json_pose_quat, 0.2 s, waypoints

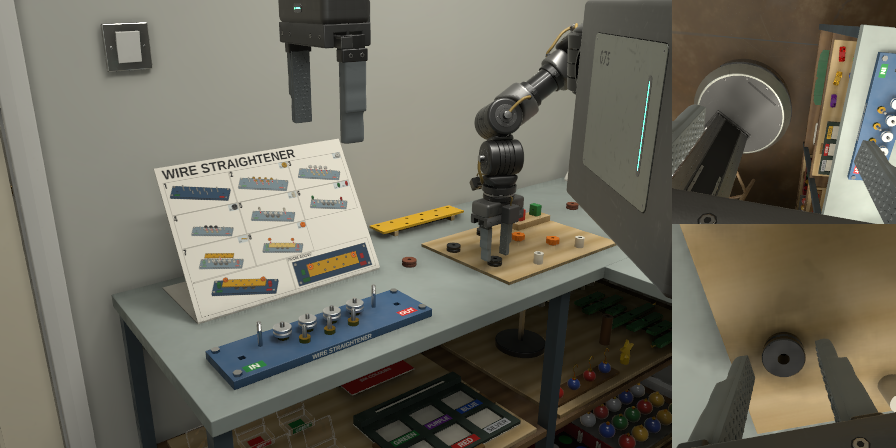R 161 -545 36, 0 0 -100, -78 -62 0, 46. L 457 107 443, 0 0 -100, 50 -87 0, 110. Base. Camera 396 734 554, 8 -94 -33, -100 -7 -3
{"right": {"position": [0.161, -0.545, 0.036], "rotation": [0.001, 0.900, -0.436, 0.000], "gripper": 0.046}, "left": {"position": [0.457, 0.107, 0.443], "rotation": [0.002, 0.966, 0.257, 0.000], "gripper": 0.110}, "base": [0.000, 0.000, 0.000]}

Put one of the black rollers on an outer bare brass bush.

{"right": {"position": [0.160, -0.544, 0.026], "rotation": [0.001, 0.900, -0.436, 0.001]}}
